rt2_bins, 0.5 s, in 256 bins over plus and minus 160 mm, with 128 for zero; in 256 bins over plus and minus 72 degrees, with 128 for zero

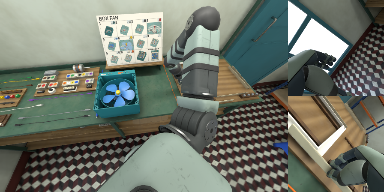R 269 -571 67, 1 0 -100, -54 -84 0, 0, tips 13 37 104, 20 45 105, 5 45 105, -8 34 50. L 141 588 170, 0 0 -100, -63 -78 0, 81, tips 13 10 103, 18 -89 104, 3 -89 105, -11 -90 102. Base. Head -43 57. Camera 104 -48 638, 40 -37 -84, -68 -74 0

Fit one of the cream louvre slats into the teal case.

0 169 195 167 126 129 159 255 128 128 128 127 127 128 128 128 127 128 129 126 128 128 128 128 128 128 0 128 128 128 128 128 128 128 128 128 128 128 128 128 128 128 128 128
